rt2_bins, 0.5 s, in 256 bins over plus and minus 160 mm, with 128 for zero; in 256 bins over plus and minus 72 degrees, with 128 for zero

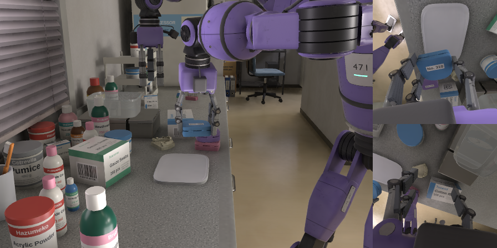R 371 -540 213, 1 0 -100, -55 -84 0, 86. L 414 -269 126, -7 -12 -99, 83 -56 0, 74. Camera 1025 426 407, -61 -74 -29, -77 64 -1

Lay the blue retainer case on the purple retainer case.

0 128 128 128 128 128 128 84 44 74 131 128 128 129 131
